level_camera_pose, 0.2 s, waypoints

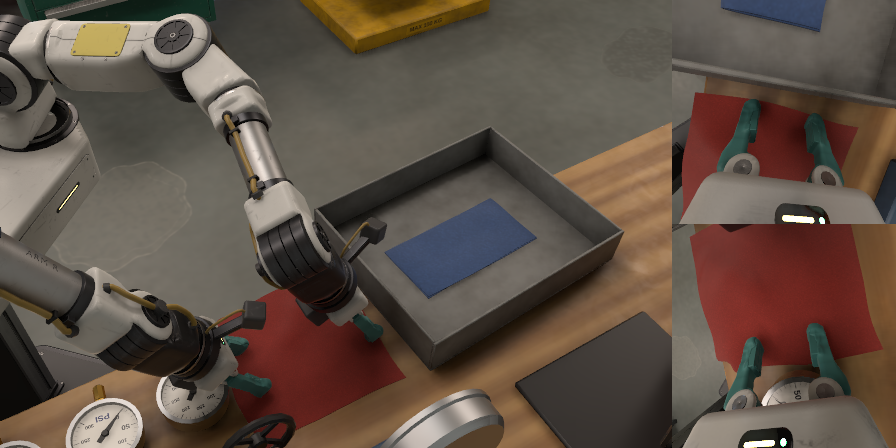R -108 735 444, 50 82 28, 50 0 -87, 50. L 30 736 523, 38 90 22, 49 1 -87, 50. Camera 757, 0 73 68, 100 0 0
R473684361550582528550500413050 L507684381538590522549501413050

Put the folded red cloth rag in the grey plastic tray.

R473686361550582528549500413050 L507686381539589522549501413050
